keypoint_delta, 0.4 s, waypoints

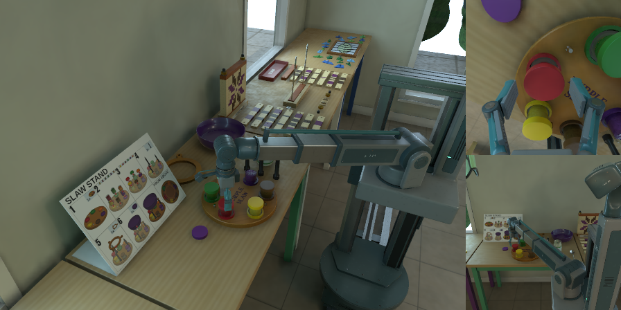R -23 881 962, 0 100 0, -21 0 98, 71. Base. Camera 971, 0 58 82, 100 0 0

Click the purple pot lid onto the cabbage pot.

R440499449518501500481501499 B500500500
